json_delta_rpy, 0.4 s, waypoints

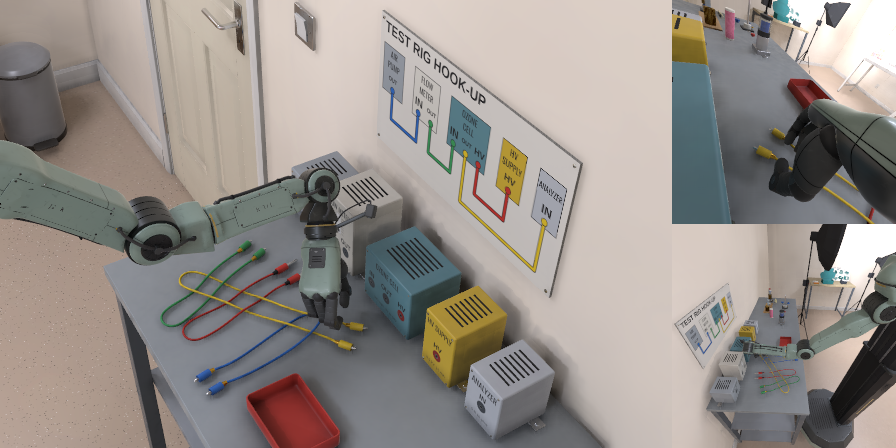R 650 -241 31, 16 -20 -97, -78 -63 0, 15, tips 22 32 128, 23 81 131, 8 52 89, -13 49 80. Base. Camera -99 -1202 1366, 45 59 -67, 80 -60 1

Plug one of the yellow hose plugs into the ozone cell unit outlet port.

{"arm": {"position": {"x": 16.0, "y": -19.2, "z": -26.9}, "rotation": {"roll": 0.1, "pitch": 0.0, "yaw": 0.0}, "thumb": {"thumb_x": 0.0, "thumb_y": 2.0, "thumb_z": 0.0}, "index": {"index_x": 0.0, "index_y": -2.0, "index_z": 0.0}, "middle": {"middle_x": 0.0, "middle_y": 0.0, "middle_z": -0.2}, "ring": {"ring_x": 0.0, "ring_y": 0.0, "ring_z": 0.1}}, "base": {"forward": 0.2, "left": 0.0, "turn_left": 0.0}}
